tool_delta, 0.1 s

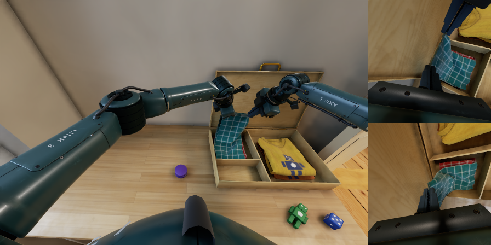R 307 389 490, -22 90 38, -5 38 -92, 3. L 196 386 495, 36 82 44, 14 41 -90, 2. Base. Head 4 42. Camera 1321, 0 67 74, 100 0 0

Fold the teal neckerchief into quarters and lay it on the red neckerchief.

R504505516504500500503 L491503516504501501499 B500500500 E500500
